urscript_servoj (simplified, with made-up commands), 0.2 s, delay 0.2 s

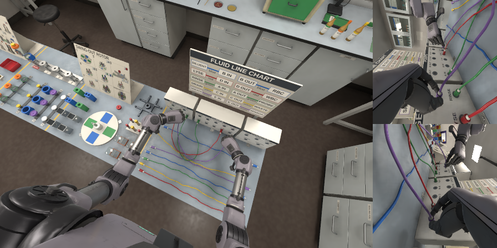R joints 4 -3 75 64 -38 -130, 539 -117 59, 76 1 -65, 18 96 22, 0, tips 13 37 124, 21 59 125, 5 45 62, -12 43 56, -28 40 51. L joints 0 9 90 65 -45 -116, 537 207 124, 75 -2 -66, -17 96 -23, 3, tips 18 -33 124, 21 -57 125, 5 -45 62, -12 -43 55, -28 -40 50. Torso joints 777. Base. Camera 211 23 925, 33 15 -93, 42 -91 0
right: servoj([0.0710, -0.0556, 1.3076, 1.1115, -0.6708, -2.2742])
right: rq_move(255)
right: set_thumb([0.013, 0.037, 0.124])
right: set_index([0.021, 0.059, 0.125])
right: set_middle([0.005, 0.045, 0.062])
right: set_ring([-0.012, 0.043, 0.056])
right: set_little([-0.028, 0.040, 0.051])
left: servoj([0.0080, 0.1550, 1.5682, 1.1397, -0.7940, -2.0260])
left: rq_move(248)
left: set_thumb([0.018, -0.033, 0.124])
left: set_index([0.021, -0.057, 0.125])
left: set_middle([0.005, -0.045, 0.062])
left: set_ring([-0.012, -0.043, 0.055])
left: set_little([-0.028, -0.040, 0.050])
set_torso([0.777])
set_base([0.000, 0.000, 0.0000])

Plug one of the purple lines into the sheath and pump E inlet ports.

right: servoj([0.0849, -0.0546, 1.2859, 1.1190, -0.6675, -2.2823])
right: set_thumb([0.019, 0.049, 0.120])
right: set_index([0.020, 0.046, 0.119])
right: set_middle([0.005, 0.045, 0.063])
left: servoj([0.0177, 0.1536, 1.5548, 1.1412, -0.7936, -2.0305])
left: rq_move(255)
left: set_thumb([0.018, -0.048, 0.120])
left: set_index([0.020, -0.043, 0.120])
left: set_little([-0.028, -0.040, 0.051])
